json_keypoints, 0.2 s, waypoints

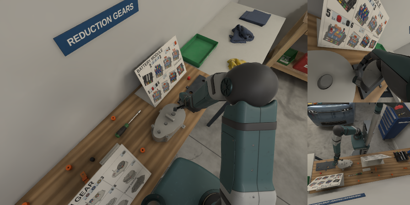R 450 353 77, 2 2 -100, 76 65 2, 0, tips 17 35 106, 19 55 109, 7 44 72. Base. Head 38 59. Camera -7 215 841, 40 32 -86, 62 -79 0
{"arm": {"points": [448.1, 351.5, 196.6, 442.3, 346.9, 76.4, 457.5, 359.8, 76.8], "thumb": [17.0, 34.8, 106.3], "index": [19.1, 54.7, 108.8], "middle": [6.6, 44.4, 71.8]}, "base": [0.0, 0.0, 0.000], "head": [0.667, 1.031]}

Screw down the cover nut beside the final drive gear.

{"arm": {"points": [447.8, 352.1, 196.1, 440.7, 346.1, 75.9, 459.3, 361.9, 76.4], "thumb": [18.8, 32.4, 105.7], "index": [19.2, 59.7, 108.6], "middle": [6.6, 44.3, 71.9]}, "head": [0.655, 1.029]}
